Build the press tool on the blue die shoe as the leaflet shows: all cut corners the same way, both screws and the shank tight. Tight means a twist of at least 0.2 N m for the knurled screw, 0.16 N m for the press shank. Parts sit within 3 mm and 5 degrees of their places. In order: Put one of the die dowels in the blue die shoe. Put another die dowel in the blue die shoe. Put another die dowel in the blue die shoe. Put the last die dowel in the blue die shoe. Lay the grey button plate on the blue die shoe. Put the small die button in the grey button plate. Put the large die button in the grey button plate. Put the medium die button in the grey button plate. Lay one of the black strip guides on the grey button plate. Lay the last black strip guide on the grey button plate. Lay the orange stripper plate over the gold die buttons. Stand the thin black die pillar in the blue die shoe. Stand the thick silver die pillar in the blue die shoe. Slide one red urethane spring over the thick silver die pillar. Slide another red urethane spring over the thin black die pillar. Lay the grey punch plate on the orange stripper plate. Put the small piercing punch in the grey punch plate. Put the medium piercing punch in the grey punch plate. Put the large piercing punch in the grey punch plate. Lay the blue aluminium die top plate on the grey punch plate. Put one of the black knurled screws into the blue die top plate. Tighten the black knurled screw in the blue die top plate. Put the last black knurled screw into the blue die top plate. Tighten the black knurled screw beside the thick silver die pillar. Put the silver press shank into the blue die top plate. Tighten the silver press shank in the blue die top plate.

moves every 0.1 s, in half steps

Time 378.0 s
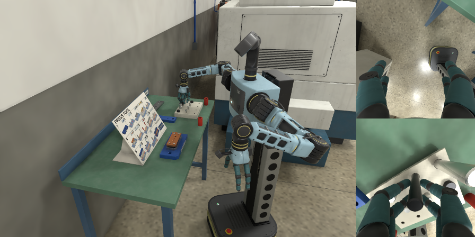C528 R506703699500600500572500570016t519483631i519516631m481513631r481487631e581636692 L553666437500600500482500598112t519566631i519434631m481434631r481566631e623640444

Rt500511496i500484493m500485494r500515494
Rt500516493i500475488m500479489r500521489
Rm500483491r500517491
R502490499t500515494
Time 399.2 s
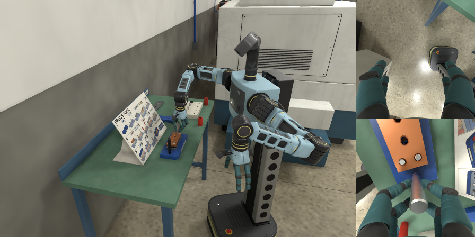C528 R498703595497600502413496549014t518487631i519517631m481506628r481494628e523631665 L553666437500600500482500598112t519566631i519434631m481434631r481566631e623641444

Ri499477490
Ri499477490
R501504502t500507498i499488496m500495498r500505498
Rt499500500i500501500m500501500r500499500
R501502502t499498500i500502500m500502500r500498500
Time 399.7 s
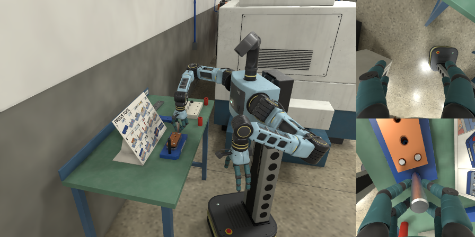C528 R498703595497600502413496549015t519487631i519518631m481507628r481494628e523631665 L553666437500600500482500598112t519566631i519434631m481434631r481566631e623641444

Rt500496500i500504500m500504500r500496500
R501478502t500489500i500509500m500512501r500488501
R502442503t500481499i500517499m500521502r500479502
R503408508t500485499i500511499m500520502r500480502
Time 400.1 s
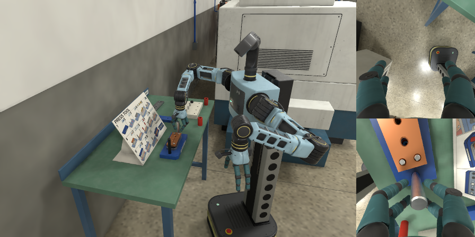C528 R498701595497600502413497549035t518475631i519527632m481517629r481483630e523630665 L553666437500600500482500598112t519566631i519434631m481434631r481566631e623641444

R503390518500502500500t500492500r500485502
R508404547500506500500m500508501r500492501
R511442587500514500500
R519478621502520499500
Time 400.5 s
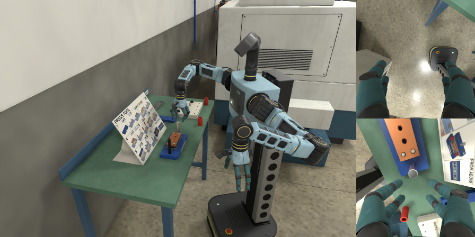C528 R498685601496600501415496552049t518467631i519533631m481531631r481469631e529626672 L553666437500600500482500598112t519566631i519434631m481434631r481566631e623641444

R525500642500522497500i500499500
R530508645500524497500
R533510646499524498500
R538510642502524499500
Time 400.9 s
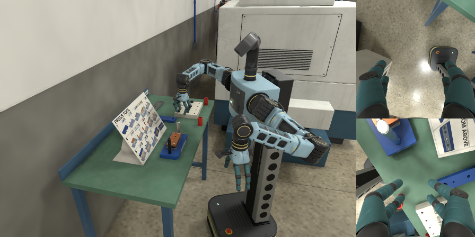C528 R503685625497600501422497563048t518467631i519532631m481532631r481469631e549630686 L553666437500600500482500598112t519566631i519434631m481434631r481566631e623641444

R542510641502524499500
R547510640502524499500e643528529
R550510641502524499500e639530517
R554510637500524497500
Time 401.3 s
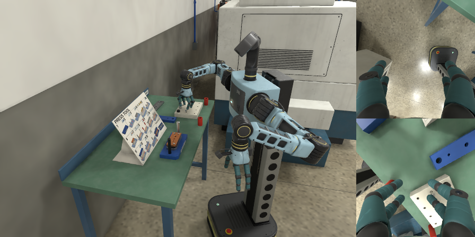C528 R509687645497600501430498572048t518467631i519532631m481532631r481469631e573634692 L553666437500600500482500598112t519566631i519434631m481434631r481566631e623640444

R559512636500524497500
R565512634500526497500
R568512632502526499500e616516477
R573510628502526499500e608518470
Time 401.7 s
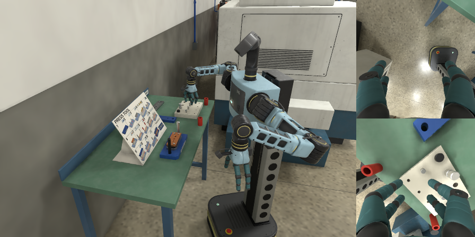C528 R520689670498600500443499582048t518467631i519532631m481532631r481469631e594637690 L553666437500600500482500598112t519566631i519434631m481434631r481566631e623640444

R575510629502524499500e593516467
R579510626502524499500e586512465
R583512623500524497500e576508465
R587510620500524497500e563502467
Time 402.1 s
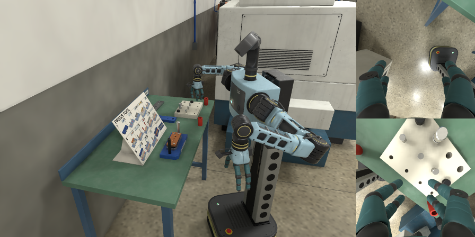C528 R530690688498600500453499588048t518467631i519532631m481532631r481469631e609640685 L553666437500600500482500598112t519566631i519434631m481434631r481566631e623640444

R590510618500524497500e554500469
R593512615502524499500e550498470
R596514613502524499500e539502472
R589524600502522499500
